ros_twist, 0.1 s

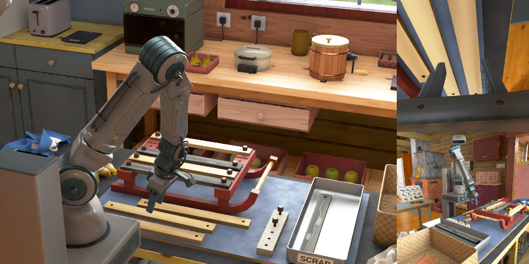R 352 -88 102, 2 29 -96, -100 7 0, 50. Base. Camera -1158 -787 1117, 85 32 -42, 35 -94 1

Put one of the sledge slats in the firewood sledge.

twist: {linear: {x: -0.022, y: 0.045, z: -0.119}, angular: {x: 0.08, y: 0.02, z: 0.17}}
gripper: {position: 0.050}
cmd_vel: {linear: {x: 0.000, y: 0.000}, angular: {z: 0.00}}
